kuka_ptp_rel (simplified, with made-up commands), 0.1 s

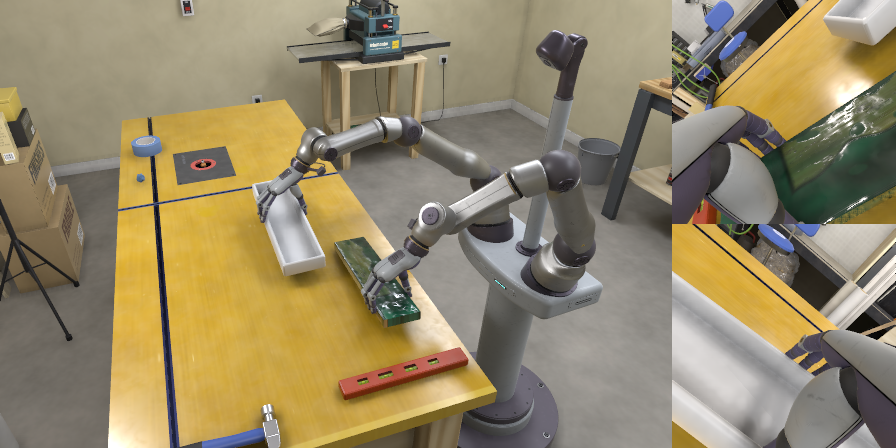R joints -5 48 51 -22 44 5, 737 -273 86, 4 2 -100, 100 6 4, 106, tips 30 -11 135, 30 126 131, 6 122 133, -18 121 130. L joints -13 27 110 -73 26 66, 593 183 57, 0 6 -100, -100 5 0, 94, tips 15 5 137, 27 -105 139, 6 -105 138, -17 -106 134. Camera 1076 1099 958, -29 -78 -55, -93 36 -2

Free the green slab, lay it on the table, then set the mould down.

R: GRIP(104.1)
R: SET_thumb({thumb_x 0.7, thumb_y 0.4, thumb_z -1.0})
L: PTP_REL {A1 -0.61, A2 1.73, A3 -0.23, A4 -1.84, A5 -1.24, A6 3.80}
L: GRIP(78.3)
L: SET_index({index_x 0.0, index_y 0.0, index_z 1.0})
